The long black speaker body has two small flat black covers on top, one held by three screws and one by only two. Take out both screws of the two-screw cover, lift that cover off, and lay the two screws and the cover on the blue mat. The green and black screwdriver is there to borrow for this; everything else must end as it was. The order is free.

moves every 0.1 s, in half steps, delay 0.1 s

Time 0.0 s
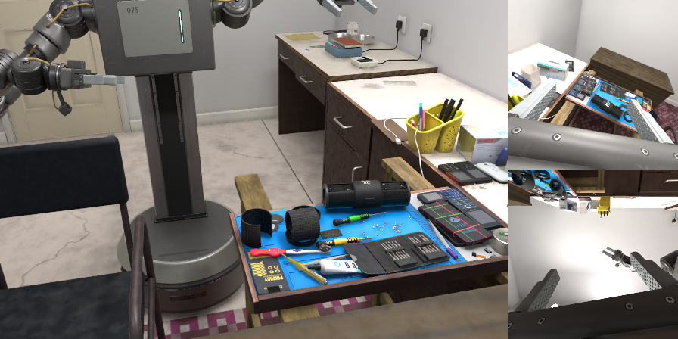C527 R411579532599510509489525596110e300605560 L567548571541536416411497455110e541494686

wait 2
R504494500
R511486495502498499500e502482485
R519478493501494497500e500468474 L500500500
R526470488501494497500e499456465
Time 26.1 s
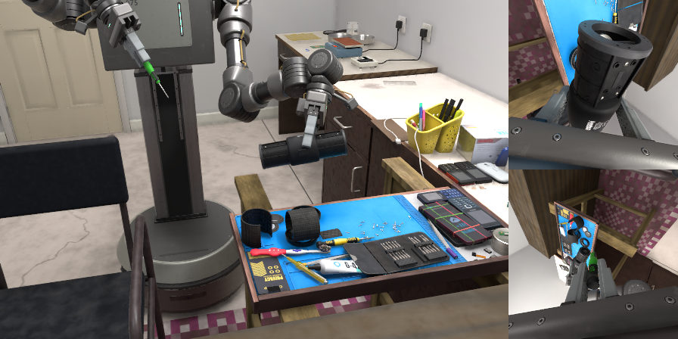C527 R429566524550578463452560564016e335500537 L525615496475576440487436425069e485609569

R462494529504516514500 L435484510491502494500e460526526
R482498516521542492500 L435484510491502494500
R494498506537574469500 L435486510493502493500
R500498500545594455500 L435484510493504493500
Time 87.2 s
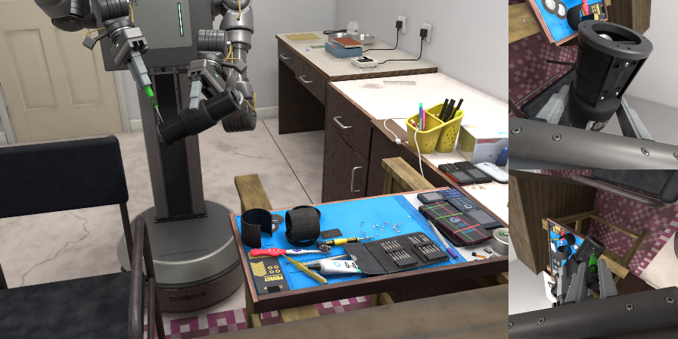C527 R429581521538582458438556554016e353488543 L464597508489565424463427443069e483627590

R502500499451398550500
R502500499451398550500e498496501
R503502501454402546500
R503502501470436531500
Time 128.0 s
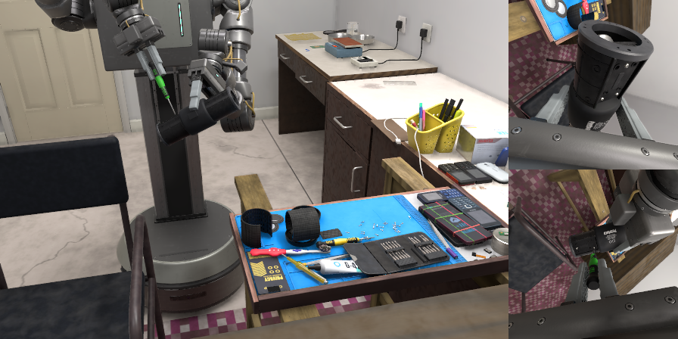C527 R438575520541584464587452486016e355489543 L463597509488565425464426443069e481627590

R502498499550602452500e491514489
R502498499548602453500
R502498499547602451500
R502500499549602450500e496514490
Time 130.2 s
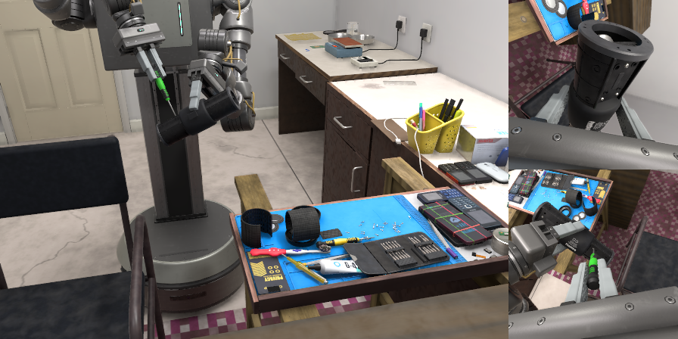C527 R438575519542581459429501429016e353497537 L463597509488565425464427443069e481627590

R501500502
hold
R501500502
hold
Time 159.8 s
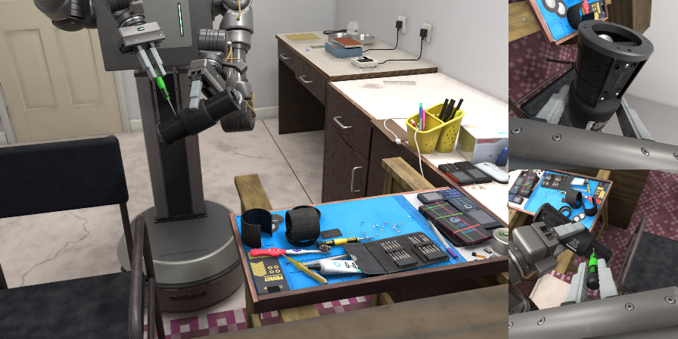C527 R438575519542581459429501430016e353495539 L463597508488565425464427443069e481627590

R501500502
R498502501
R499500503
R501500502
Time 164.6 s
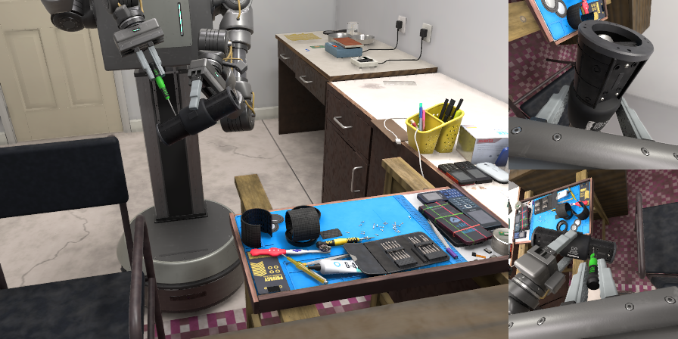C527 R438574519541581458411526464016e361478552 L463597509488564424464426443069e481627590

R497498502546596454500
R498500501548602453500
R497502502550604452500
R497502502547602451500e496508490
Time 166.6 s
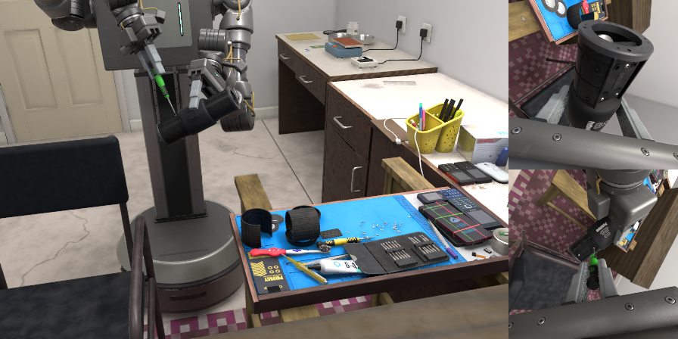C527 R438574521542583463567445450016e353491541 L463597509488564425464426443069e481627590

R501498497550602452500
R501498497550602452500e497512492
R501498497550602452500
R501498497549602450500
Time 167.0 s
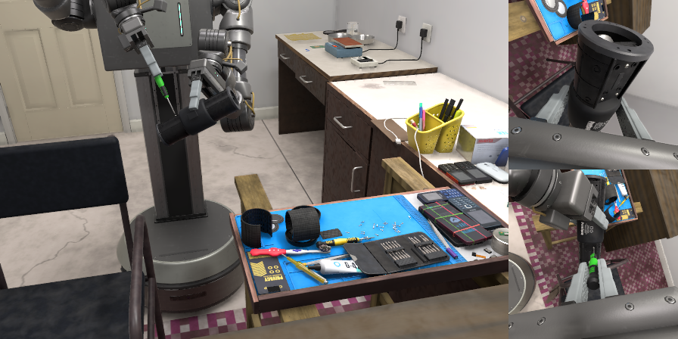C527 R438574520543582462499458409016e352493539 L463597509488565425464426443069e481627590

R499500498547602451500e504508495
R497500499545596455500
R498498501531564471500
R500498500515528486500
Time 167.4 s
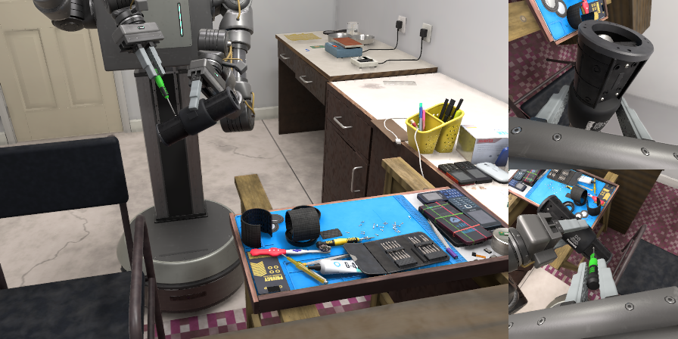C527 R438574520542581459434497425016e352495538 L463597509488565425464426443069e481627590

hold
hold
hold
R502502499
R503504498
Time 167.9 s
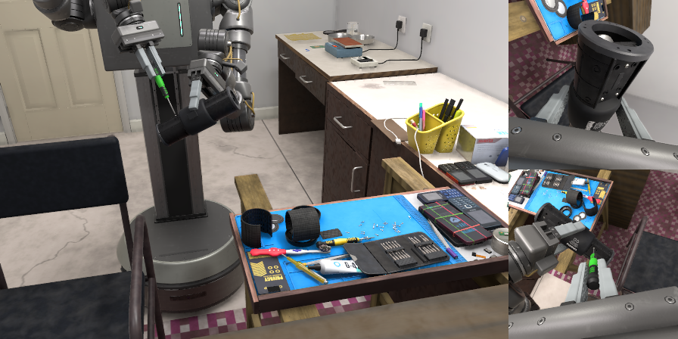C527 R438574519542581459429501429016e352496538 L463597509488565425464426443069e481627590

R502504499500502500500
R498502501
hold
R501500502
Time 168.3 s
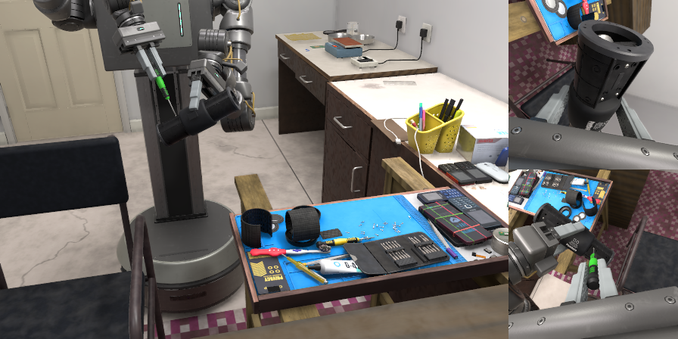C527 R438575519542581459429501430016e353496538 L463597508488565425464427443069e481627590

R501500502
R498502501
R501500502
hold
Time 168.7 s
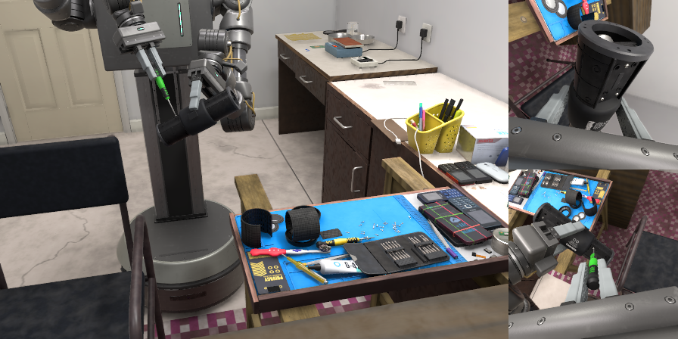C527 R438575519542581459429501430016e353496538 L464597509488565425464427443069e481627590

R501500502
R498502501
R500502500
R501502497
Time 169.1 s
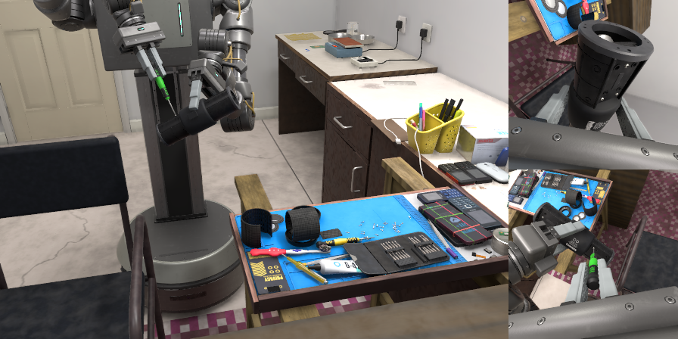C527 R438575519542581459429501430016e353496538 L463597509488565425464426443069e481627590

hold
hold
hold
R501502502481462519500
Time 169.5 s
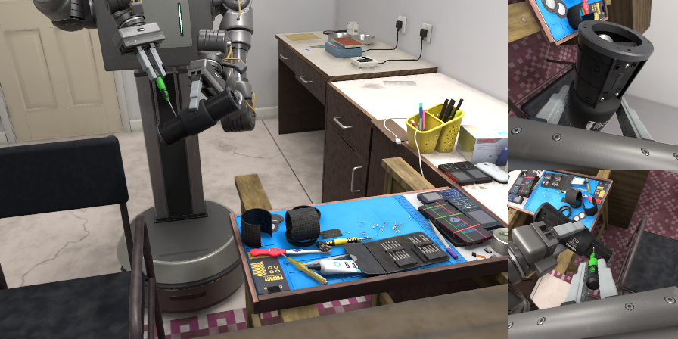C527 R438575519542581459429502430016e353497537 L464597508489565425464427443069e482627590

R501502502462422536500e499490506
R504502502452400547500
R502502503451398550500
R502504503451398550500e504490507
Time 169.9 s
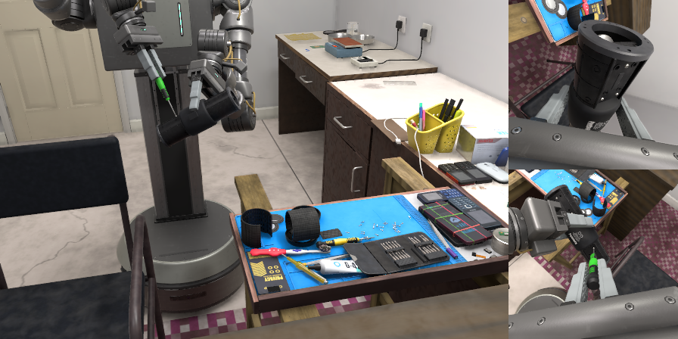C527 R439575519543581460465475410016e353495538 L464597508489565425464427443069e482627590

R502504503450396548500
R500504504450398548500
R500502504450398548500e509484511
R499502503451396550500
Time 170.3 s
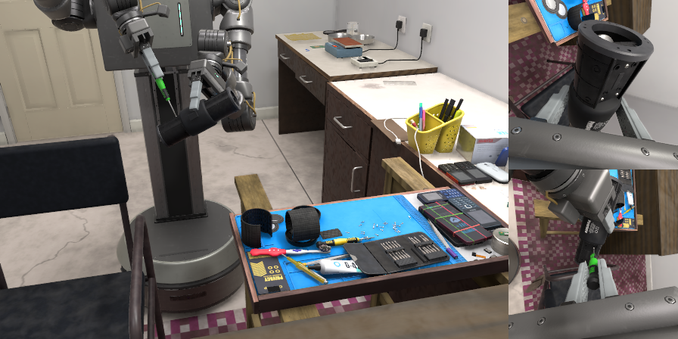C527 R439575520543582463539446425016e353493540 L464597508489565425464427442069e482627590

R499502503451396550500e511480514
R497504502451396550500
R497504502453398549500
R498504501453398549500e516482514
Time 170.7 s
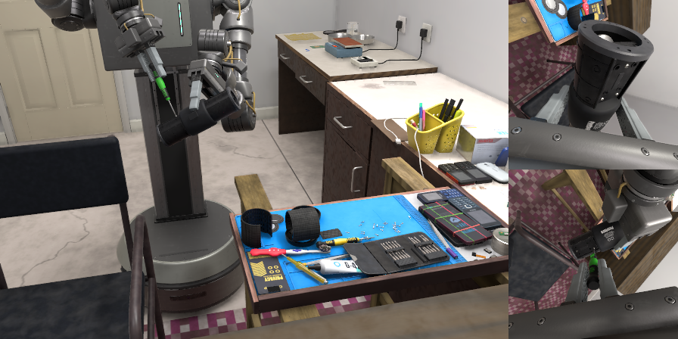C527 R438576520541584464588454491016e355490542 L464597508489565425464427443069e482627590

R498504501451398550500
R497504499451398550500
R497502499451396550500e515482516
R496502498453398549500
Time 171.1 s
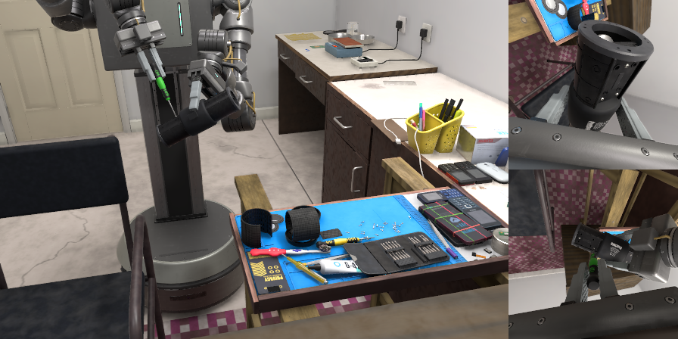C527 R438576520538585463579492561016e358486545 L464597508489565425463427443069e482627590

R496502498451396550500
R499502498451398550500e517484515
R501500497451398550500
R501500497451398550500
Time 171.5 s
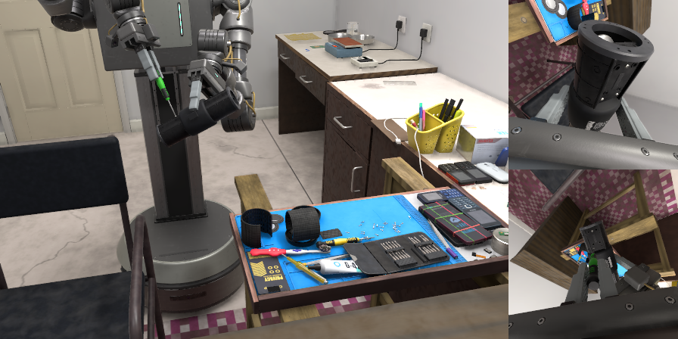C527 R437576519537584461517536592016e360483548 L463597508489565425463427443069e482627590

R501500497451398550500e514486515
R501500497451398550500
R502500499451398550500
R503500501450398548500e508490512
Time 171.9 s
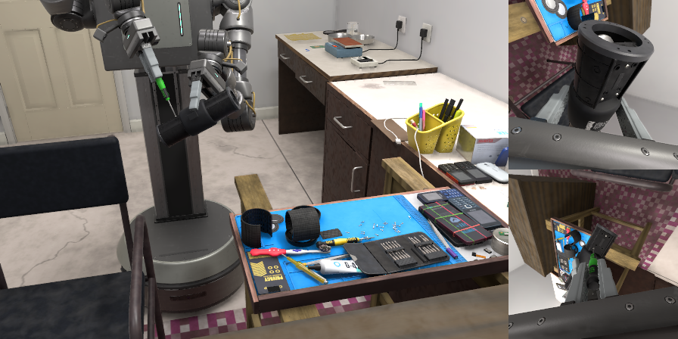C527 R437576519538583458444556561016e362480551 L463597508489565425464427443069e482627590

R503500501450398548500
R502498499451398550500
R504498500454404546500
R503500501470436531500
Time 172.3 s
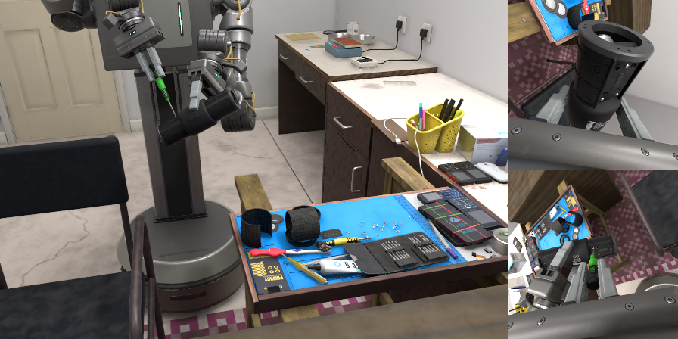C527 R438575519540581458409540490016e362478553 L464597508489565425464427443069e482627590

R503502501487472513500e506496506
hold
hold
R500500500
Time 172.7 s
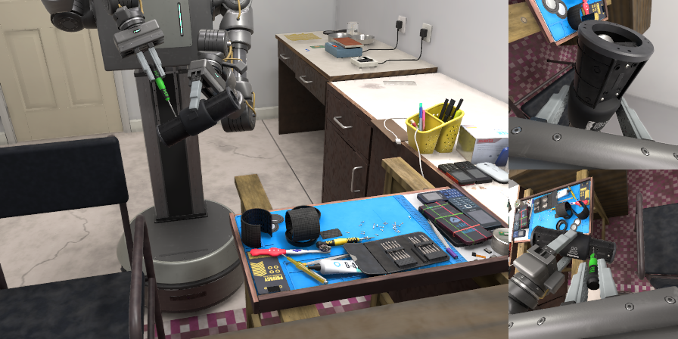C527 R438575519541581458412524460016e363478554 L464597508489565425463427443069e482627590

R498498501
R497496502
R495488508
R490474514
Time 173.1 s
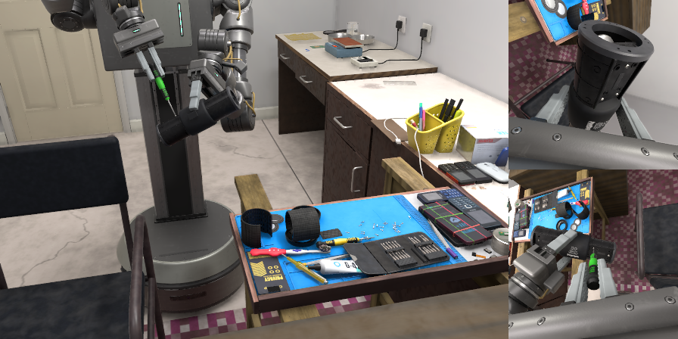C527 R438575519541581458412524460016e362477554 L463597508488565425464426443069e481627590

R481458522 L503502501
R474448526 L505508497
R474446526 L511518491
R480458520 L521528484
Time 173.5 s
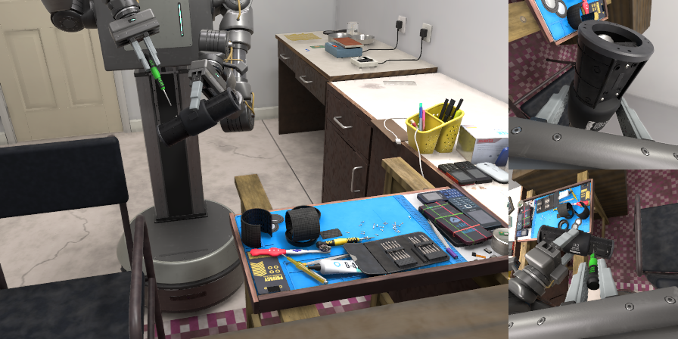C527 R435568522541581458412524460016e357473559 L464597508488564424464426443069e481627590

R489474512507516493500 L542532480502498503500
R496488505522542479500 L562528482507498507500
R498496501533564467500e497498502 L579524483509496511500
R500500500537574462500 L590518485509496511500
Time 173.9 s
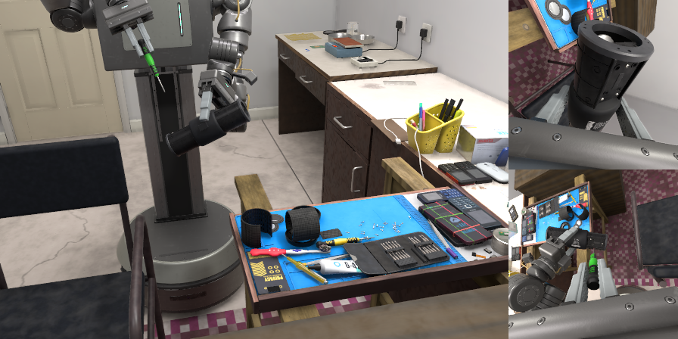C527 R432562525541581458409531472016e353470563 L471603505487566426466427441069e475628593

R500500500536574460500 L596516486509496511500e493476464
R501500502536576460500 L600514486510496512500e510470456
R500500500537576462500 L601512483510496512500e521468451
R501500502537576462500 L599512484510496512500e528466451
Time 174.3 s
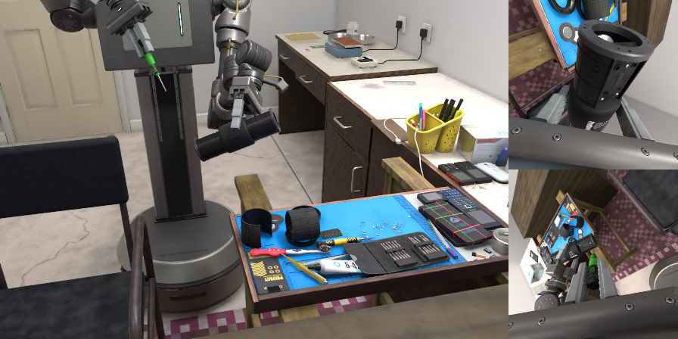C527 R432562525541581458421555528016e352470562 L489607502483569430473428436069e471624586

R505502497531558466500 L597512485512494511500e536466453
R516504488517528475500 L600512486512494511500e545462455
R532508472506500480500 L600512486510496512500e553462457
R552514455501486476500 L599514484510496512500e557460459
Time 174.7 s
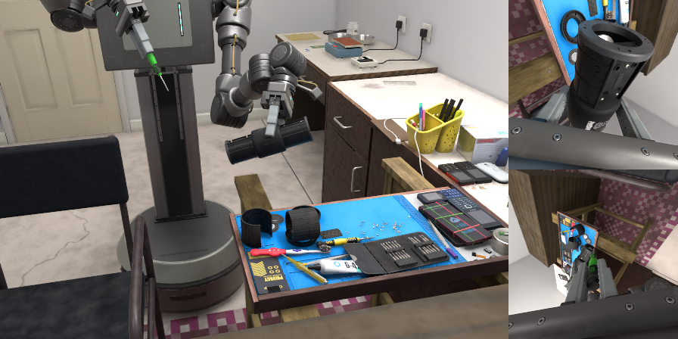C527 R433562524543580459452559565016e352472559 L509610499479573435481432429069e477617577

R566518444501480468500 L597514485510496512500e552456459
R572518438502478466500 L597512485510496512500e550450459
R572518435501476464500 L597512485510496512500e555448460
R575518435500476462500 L596512484510496512500e567446467
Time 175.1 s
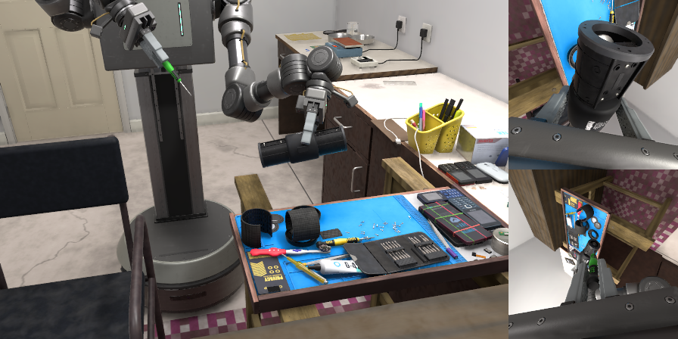C527 R445566514561571466456566561016e348485546 L528614496473575440488436424069e488608569

R576516437500476462500 L597512485510496512500
R576516437500476462500 L598512487510496512500
R574516438500476462500 L597512488510494512500
R573516436500476462500 L594510487509494511500
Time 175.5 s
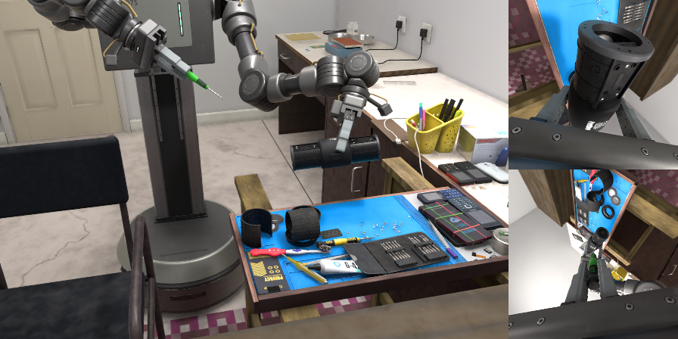C527 R460569502581554478464575555016e348506532 L547617492468577445495441419069e503597564

R571514440501476464500 L578508488508496509500
R569514441501478464500 L558504494506498506500
R557510452499482469500 L534500497505498504500
R541508464499486477500 L514498500
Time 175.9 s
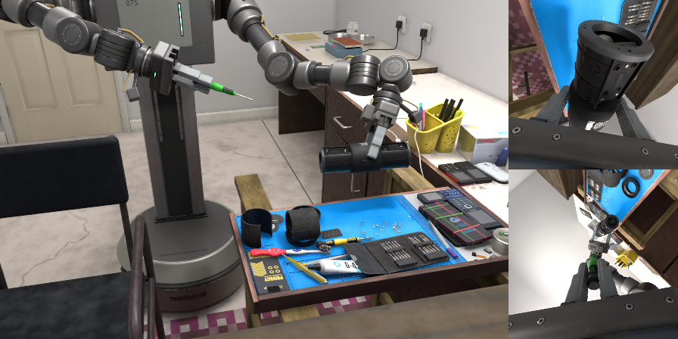C527 R474573489594534492475582551016e356529525 L563619490463578449501446416069e520585564

R523502480499492484500
hold
R500498500
hold
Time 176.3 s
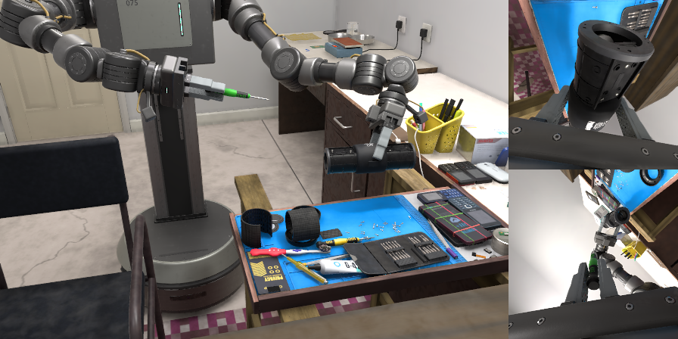C527 R480574484597522499481585550016e363541524 L564620490463578450502447415069e523583564

hold
hold
R500508500e503504501 L500506500e501510502
R498522501e503520501 L501520502e501526502
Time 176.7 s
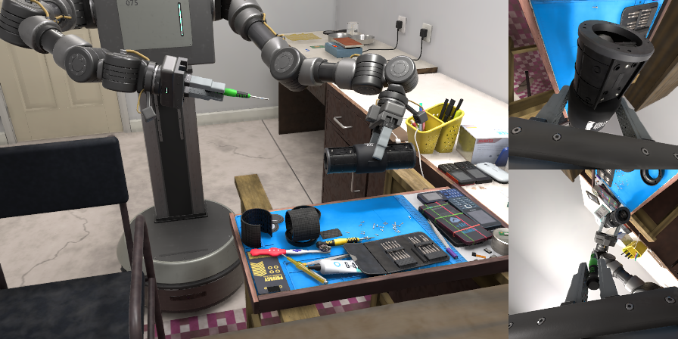C527 R480574484597522499481585550016e363541524 L564620490463578450502447415069e523584564

R501540502e503538501 L501538502e500542500
R500554500e500552500 L500550500e500550500
R500558500e502556499 L499556498e498552501
R498556501e500556500 L498554501e498552501
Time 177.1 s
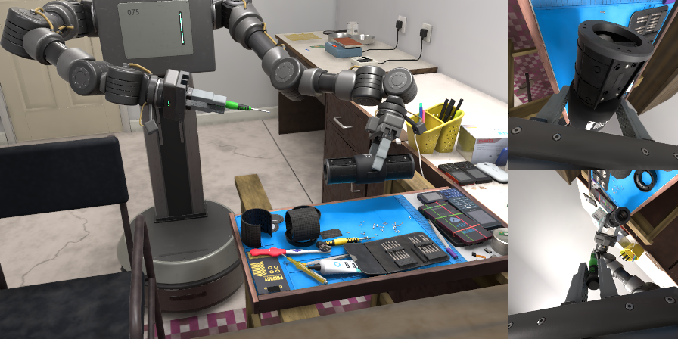C527 R480583484597522499481585550016e363547524 L565628490463578450502447415069e523591564

R498550501e500552500 L499548503e500550500
R498546501e500548500 L499544503e500548500
R498544501e500544500 L501542502e500546500
R498532501e498538501 L500530500e499542498
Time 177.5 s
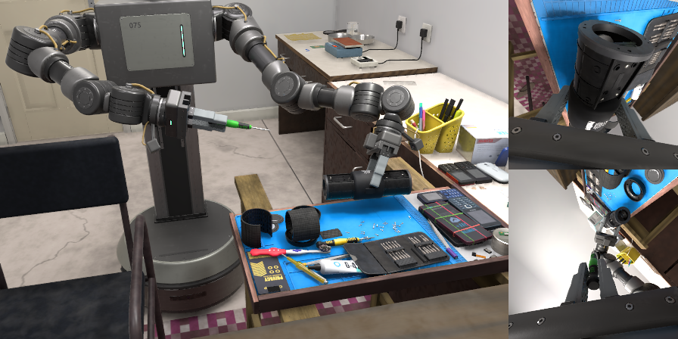C527 R480593484597522499481585550016e363558524 L564639490463578450502447415069e523601564

R498516501 L500514500
R498502501 L498500501
hold
hold
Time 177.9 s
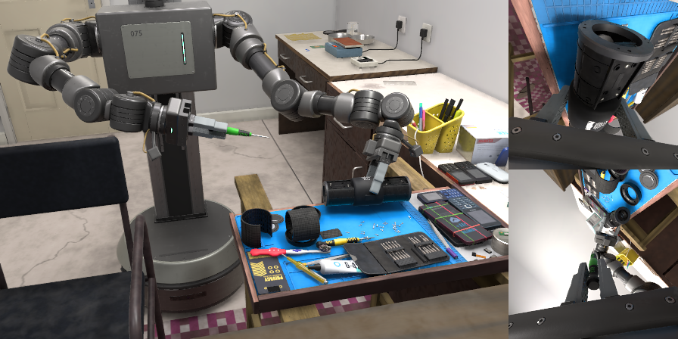C527 R480596484597522499481585550016e363563524 L565642490463578450502447415069e523606564

hold
hold
L500500500
L499500503
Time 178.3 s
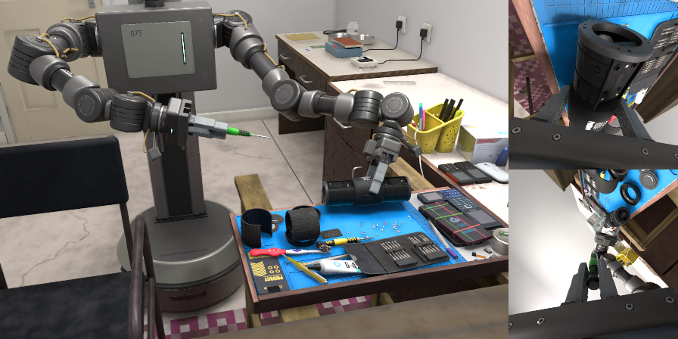C527 R480597484597522499481585550016e363563524 L565642490463578450502447415069e523606564

L501504502
L501508502
L501510502
L499510503
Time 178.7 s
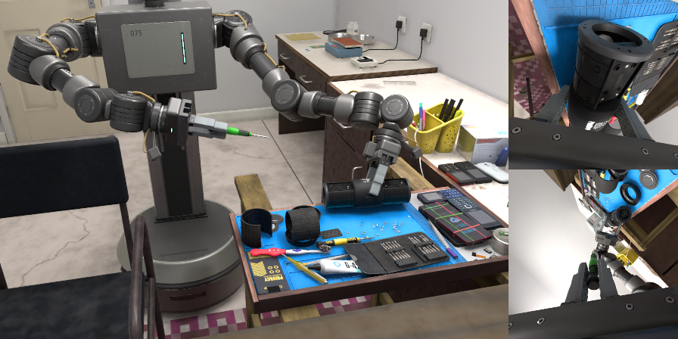C527 R480597484597522499481585550016e363563524 L565644490463578450502447415069e523606564

L499508503
L498504501
hold
hold
L500498500500500500500
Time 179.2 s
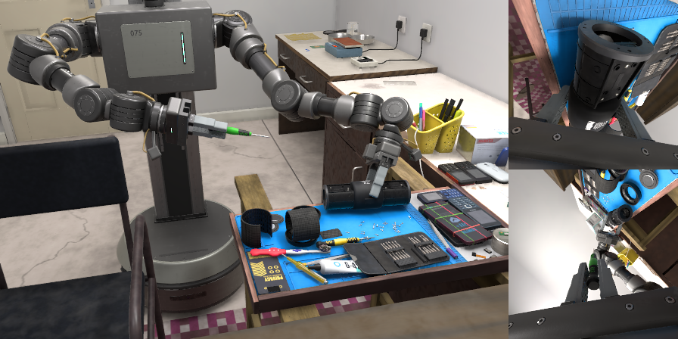C527 R480596484597522499481585550016e363563524 L565645490463578449502446416069e523607565

hold
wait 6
L500498500500500500513
hold
hold
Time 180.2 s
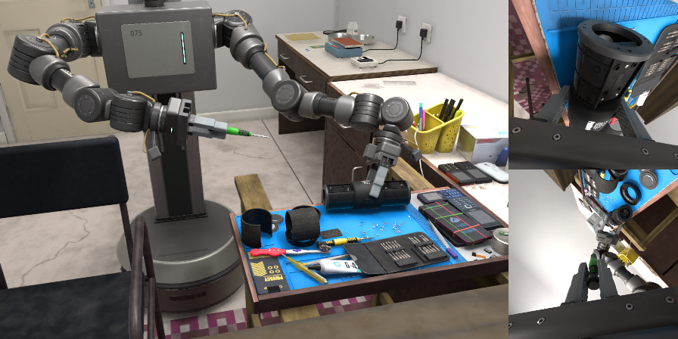C527 R480596484597522499481585550016e363563524 L565645490463578450502447415071e523607565

L498500501
hold
hold
hold
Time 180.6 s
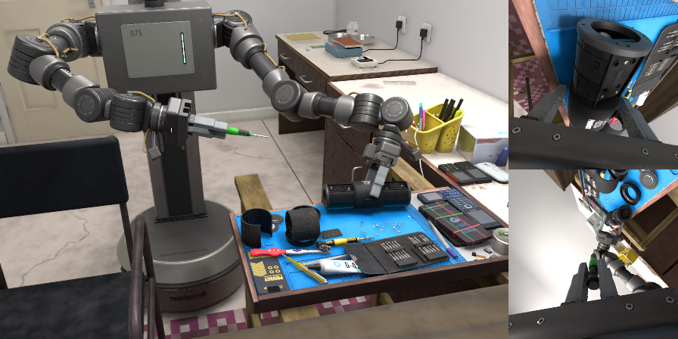C527 R480596484597522499481585550016e363563524 L565645490463578450502447416082e523607565

L502498503
L504494507501500497500
L508484512
L511474517
L513462520502500499500
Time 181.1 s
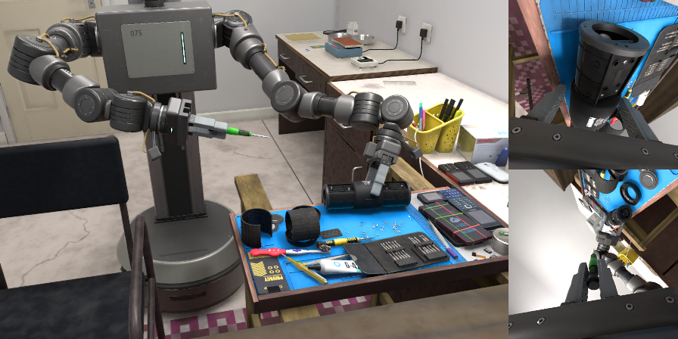C527 R480596484597522499481585550016e363563524 L565644491464579450502447415082e523607565

L511456521505498497460
L499458513512498492460
L486466504520496487460
L472478494527496483500
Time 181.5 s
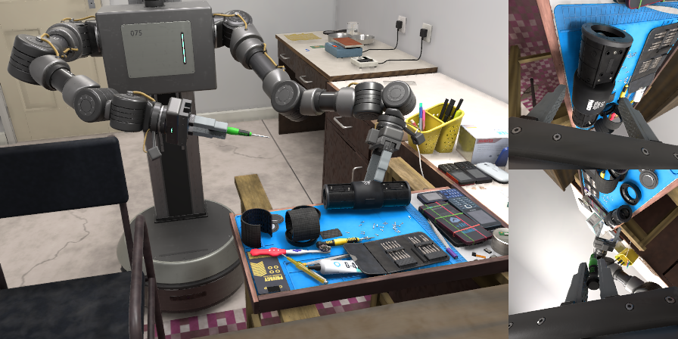C527 R480596484597522499481585550016e363563524 L567636495467581452501450414081e523607565

L465486487530494481460
L461488484530494481460
L463488483530494481500
L463486483530494481500
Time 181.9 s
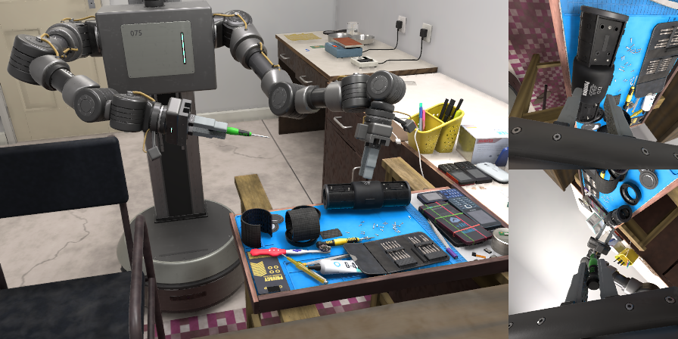C527 R480596484597522499481585550016e363563524 L561632493479593469500468405028e522606563

L464486485530494481500
L464490488530494481500
L466494488527494483500
L475504490520496487500
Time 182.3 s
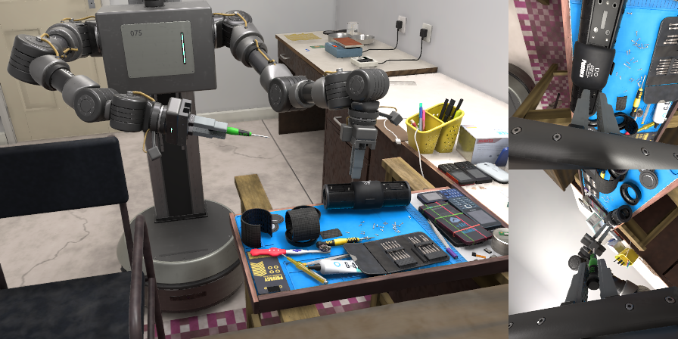C527 R480596484597522499481585550016e363563524 L554630490493599488501488401012e520599560

L484512494513498491500
L493518497507500496500
L496518498503500498500
hold
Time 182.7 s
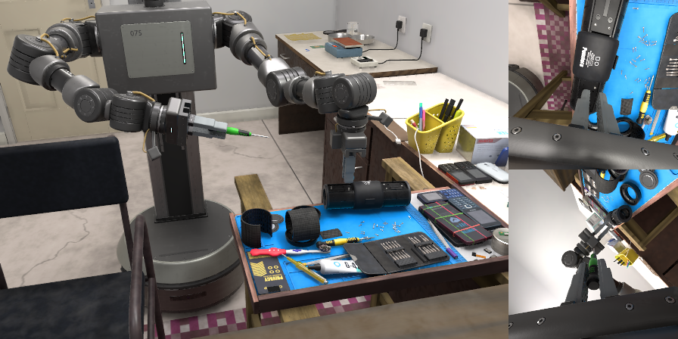C527 R480596484597522499481585550016e363563524 L550632488500600500502500400012e519594557

hold
hold
hold
hold
L500504500
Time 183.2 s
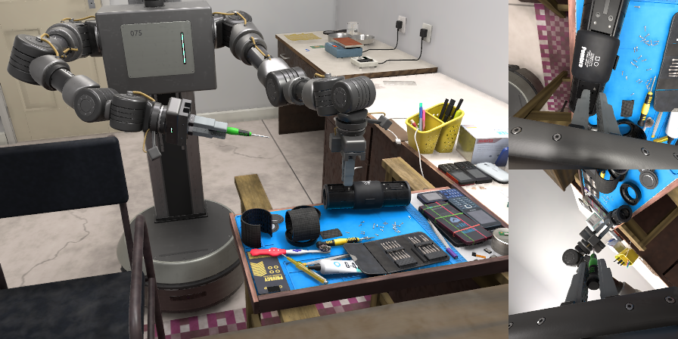C527 R480596484597522499481585550016e363563524 L550633488500600500502500400012e518594557

L500508500
L500514500
L502518499
L502518499
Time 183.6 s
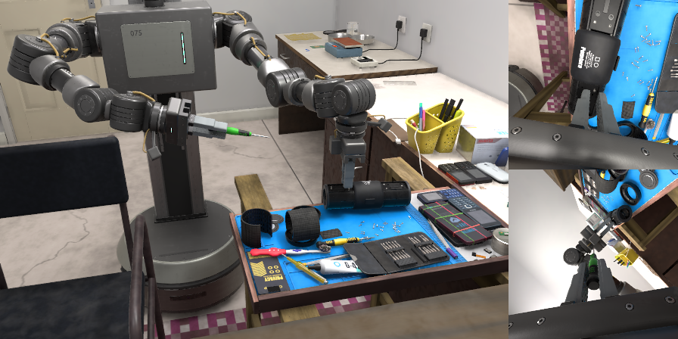C527 R480596484597522499481585550016e363563524 L550635488500600500502500400012e518595557

L502514499
L500510500
hold
hold
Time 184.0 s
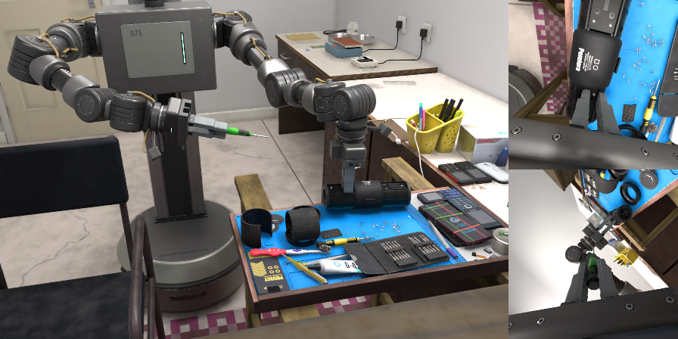C527 R480596484597522499481585550016e363563524 L550638488500600500502500400012e518595558

L500504500500500500488
hold
hold
hold
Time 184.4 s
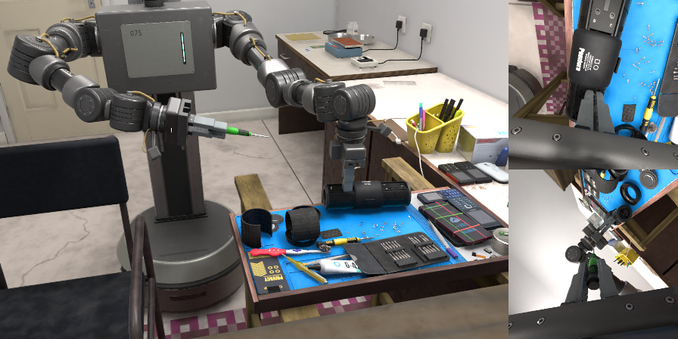C527 R480596484597522499481585550016e363563524 L550638488500600499502499400003e518595558

hold
hold
L501502502500500486500
L501502502501500471500
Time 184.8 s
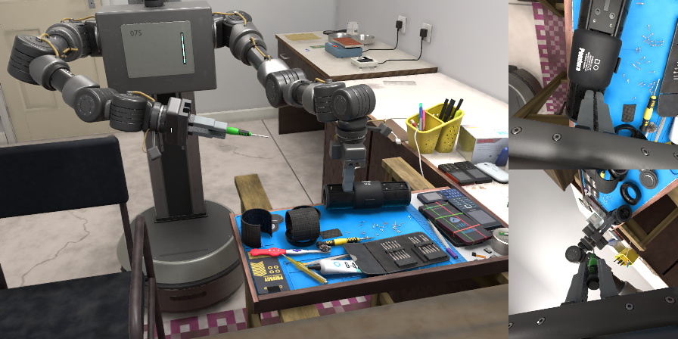C527 R480596484597522499481585550016e363563524 L550638488501600499502499400003e518595558

L501504502501500461500
L501504502501500461500
L501504502501500461500
L504504502503500460500
